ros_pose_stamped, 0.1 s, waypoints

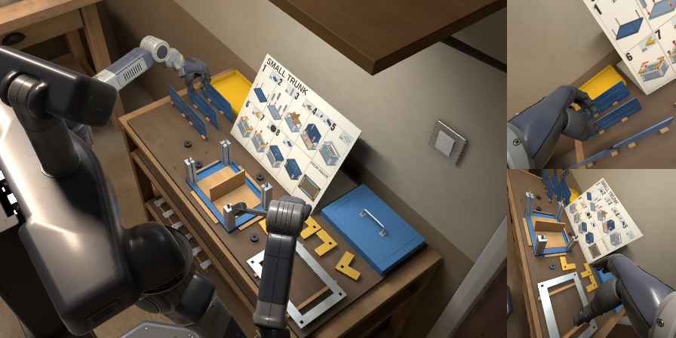R 422 -147 217, 0 0 -100, 77 64 0, 96, tips 15 -12 123, 21 106 124, 4 106 125, -13 107 122, -28 104 102. L 575 496 138, 4 0 -100, -100 0 -4, 18, tips 15 -30 124, 24 -63 125, 6 -63 125, -10 -40 66, -21 -39 59. Base. Camera -33 -646 1222, 38 53 -76, 81 -59 0
right_pose: {position: {x: 0.4220, y: -0.1475, z: 0.2169}, orientation: {x: -0.422, y: -0.906, z: 0.001, w: 0.000}}
right_gripper: {position: 0.0960}
right_thumb: {thumb_x: 0.0150, thumb_y: -0.0120, thumb_z: 0.1231}
right_index: {index_x: 0.0211, index_y: 0.1057, index_z: 0.1242}
right_middle: {middle_x: 0.0040, middle_y: 0.1063, middle_z: 0.1253}
right_ring: {ring_x: -0.0125, ring_y: 0.1067, ring_z: 0.1216}
right_little: {little_x: -0.0281, little_y: 0.1044, little_z: 0.1022}
left_pose: {position: {x: 0.5746, y: 0.4964, z: 0.1382}, orientation: {x: -0.707, y: 0.707, z: -0.016, w: 0.015}}
left_gripper: {position: 0.0178}
left_thumb: {thumb_x: 0.0148, thumb_y: -0.0305, thumb_z: 0.1244}
left_index: {index_x: 0.0237, index_y: -0.0635, index_z: 0.1250}
left_middle: {middle_x: 0.0063, middle_y: -0.0631, middle_z: 0.1254}
left_ring: {ring_x: -0.0102, ring_y: -0.0400, ring_z: 0.0660}
left_little: {little_x: -0.0212, little_y: -0.0394, little_z: 0.0594}
base: {forward: 0.0000, left: 0.0000, turn_left: 0.000}

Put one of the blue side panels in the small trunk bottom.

right_pose: {position: {x: 0.4221, y: -0.1472, z: 0.2168}, orientation: {x: -0.423, y: -0.906, z: 0.000, w: -0.003}}
right_thumb: {thumb_x: 0.0149, thumb_y: -0.0120, thumb_z: 0.1231}
right_ring: {ring_x: -0.0126, ring_y: 0.1067, ring_z: 0.1216}
left_pose: {position: {x: 0.5767, y: 0.4966, z: 0.1126}, orientation: {x: -0.707, y: 0.707, z: -0.016, w: 0.014}}
left_gripper: {position: 0.0177}
left_thumb: {thumb_x: 0.0148, thumb_y: -0.0306, thumb_z: 0.1244}
left_index: {index_x: 0.0237, index_y: -0.0643, index_z: 0.1251}
left_middle: {middle_x: 0.0063, middle_y: -0.0630, middle_z: 0.1255}
left_ring: {ring_x: -0.0103, ring_y: -0.0399, ring_z: 0.0660}
left_little: {little_x: -0.0207, little_y: -0.0390, little_z: 0.0595}
base: {forward: 0.0005, left: -0.0003, turn_left: 0.000}
